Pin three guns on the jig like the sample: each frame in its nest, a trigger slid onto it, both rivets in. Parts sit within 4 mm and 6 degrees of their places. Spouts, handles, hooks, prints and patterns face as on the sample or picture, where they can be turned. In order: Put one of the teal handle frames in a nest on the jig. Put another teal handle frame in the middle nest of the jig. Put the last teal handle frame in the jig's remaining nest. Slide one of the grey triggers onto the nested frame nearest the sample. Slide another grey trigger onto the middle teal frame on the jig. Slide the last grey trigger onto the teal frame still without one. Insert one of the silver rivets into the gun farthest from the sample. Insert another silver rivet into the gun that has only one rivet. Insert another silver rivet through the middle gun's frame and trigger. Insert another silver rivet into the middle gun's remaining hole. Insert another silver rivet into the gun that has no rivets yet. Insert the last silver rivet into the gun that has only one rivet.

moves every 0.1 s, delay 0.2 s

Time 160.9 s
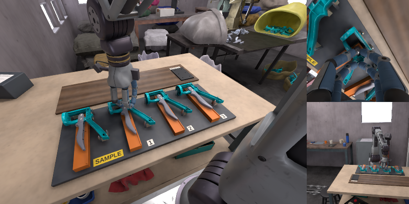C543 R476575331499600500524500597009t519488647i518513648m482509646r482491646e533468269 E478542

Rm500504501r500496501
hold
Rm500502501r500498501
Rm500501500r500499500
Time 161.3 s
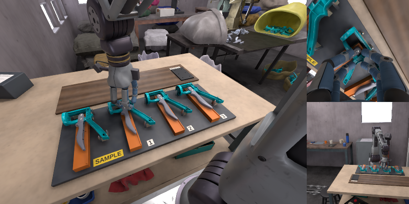C543 R476575331499600500524500597016t519484646i518516647m482515647r482485647e533468269 E478542

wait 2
R500496500
R499490500
R497481500
R493475501t500498500i500502500m500503500r500497500
R483476503t500494500i500506500m500506500r500494500
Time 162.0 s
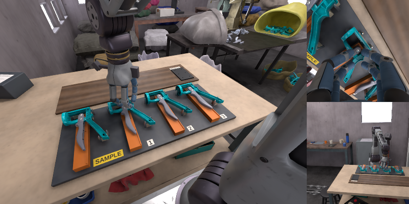C543 R476573331499600500524500597016t519484646i518516647m482516647r482484647e533468268 E478542

R473482505t500491500i500509500m500509500r500491500
R464489507t500489500i500511500m500511500r500489500
R460492507t500489500i500512500m500512500r500488500
R460495507t500492500i500509500m500509500r500491500
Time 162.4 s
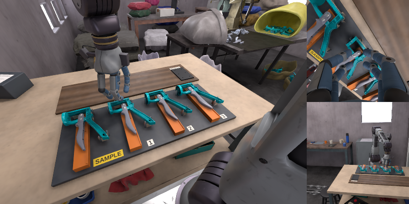C543 R468564333500600500524500597029t519477646i518522647m482522647r482478647e532468269 E478542

R465496506
R474497505
R483498503
R492499502
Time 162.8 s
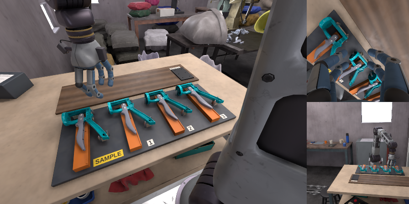C543 R453562335500600500524500597049t519467646i518532647m482532647r482468647e523470276 E478542

hold
R500500500
hold
hold
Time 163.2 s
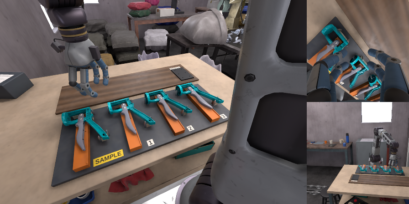C543 R450562336500600500524500597049t519467646i518533647m482533647r482467647e520471278 E478542

hold
hold
hold
hold
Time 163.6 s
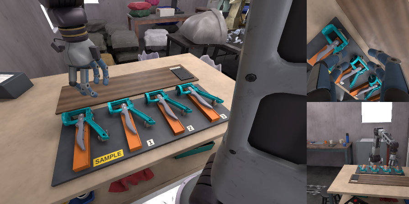C543 R450561336500600500524500597049t519467646i518533647m482533647r482467647e520470278 E478542

hold
hold
hold
hold
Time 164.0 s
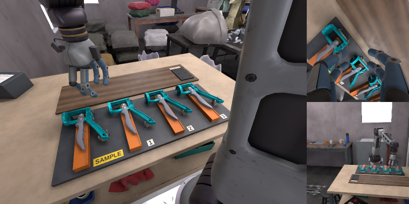C543 R450561336500600500524500597049t519467646i518533647m482533647r482467647e520470278 E478542

done
